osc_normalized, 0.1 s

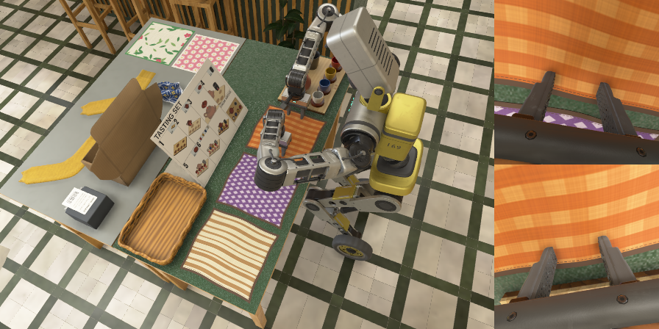R 335 -48 14, 0 0 -100, 100 -3 0, 50. L 343 158 14, 0 1 -100, -100 4 0, 50. Base. Camera 34 868 1186, 29 -44 -85, -91 -40 -10

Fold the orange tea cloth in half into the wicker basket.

[0.000, 0.000, -0.002, 0.000, 0.000, 0.000, 0.18, 0.000, 0.000, -0.003, 0.001, -0.006, 0.000, 0.18, 0.000, 0.000, 0.000]
